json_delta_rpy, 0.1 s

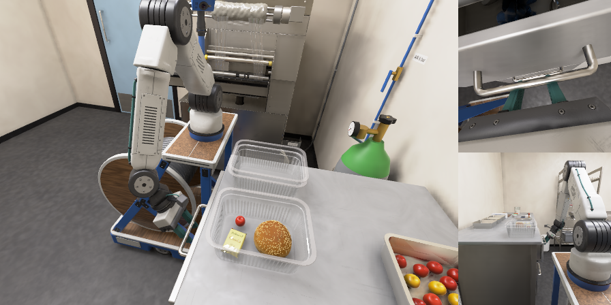R 348 -555 59, 57 -1 -82, 0 -100 1, 44. Camera 529 -948 655, -15 81 -56, 98 22 5

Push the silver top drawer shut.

{"arm": {"position": {"x": 5.4, "y": -0.5, "z": 0.0}}}
